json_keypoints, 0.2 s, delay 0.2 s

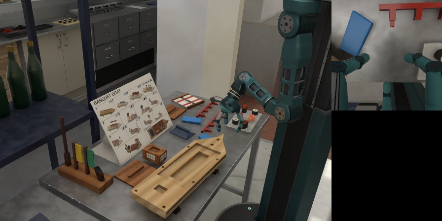R 156 -213 71, 0 0 -100, -100 -1 0, 82, tips 0 -49 153, 43 25 153, -43 25 153. Base. Camera 1032 804 831, -41 -78 -46, -89 46 2
{"arm": {"points": [156.2, -212.9, 190.6, 207.3, -212.2, 70.5, 104.8, -213.7, 70.7], "thumb": [0.0, -49.5, 152.9], "index": [42.8, 24.7, 152.7], "middle": [-43.0, 24.8, 152.7]}, "base": [0.0, 0.0, 0.000]}

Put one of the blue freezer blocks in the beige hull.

{"arm": {"points": [194.0, -227.6, 199.7, 244.5, -227.7, 79.4, 142.1, -226.9, 79.9], "thumb": [0.0, -49.3, 152.9], "index": [42.7, 24.5, 152.7], "middle": [-43.6, 24.5, 152.7]}}
